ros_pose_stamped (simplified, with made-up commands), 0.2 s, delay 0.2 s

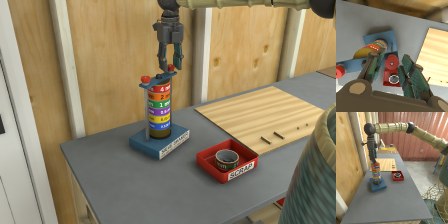R 910 -86 303, 0 0 -100, -5 -100 0, 42. Camera -89 432 718, 78 -40 -48, -46 -89 0
pose: {position: {x: 0.9095, y: -0.0861, z: 0.3033}, orientation: {x: -1.000, y: 0.025, z: 0.001, w: 0.000}}
gripper: {position: 0.0422}

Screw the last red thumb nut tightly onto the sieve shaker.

pose: {position: {x: 0.9092, y: -0.0860, z: 0.3047}, orientation: {x: -0.994, y: 0.105, z: 0.000, w: -0.001}}
gripper: {position: 0.0216}
